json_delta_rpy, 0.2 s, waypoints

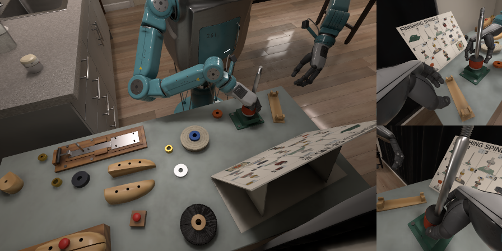R 483 -51 85, -10 45 -89, 97 26 2, 37, tips 15 11 124, 15 82 126, 6 45 63. L 482 161 131, -20 -41 -89, -90 44 0, 33, tips 15 -23 124, 23 -71 125, 7 -71 125. Base. Camera 865 -467 661, -56 22 -80, 43 90 -5

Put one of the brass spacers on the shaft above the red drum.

{"right": {"position": {"x": -0.1, "y": 0.1, "z": 0.2}, "rotation": {"roll": -0.2, "pitch": 0.4, "yaw": 0.0}, "grip": 0.44, "thumb": {"thumb_x": 0.1, "thumb_y": -3.3, "thumb_z": 0.0}, "index": {"index_x": 0.0, "index_y": 3.9, "index_z": 0.0}, "middle": {"middle_x": 0.0, "middle_y": -2.0, "middle_z": 7.0}}, "left": {"position": {"x": 0.4, "y": -0.3, "z": 0.5}, "rotation": {"roll": -0.6, "pitch": 0.2, "yaw": 0.3}, "thumb": {"thumb_x": 0.7, "thumb_y": -0.8, "thumb_z": -0.3}, "index": {"index_x": 0.9, "index_y": 0.0, "index_z": 0.0}, "middle": {"middle_x": -0.1, "middle_y": -0.7, "middle_z": -0.3}}, "base": {"forward": -0.2, "left": -0.1, "turn_left": 0.0}}
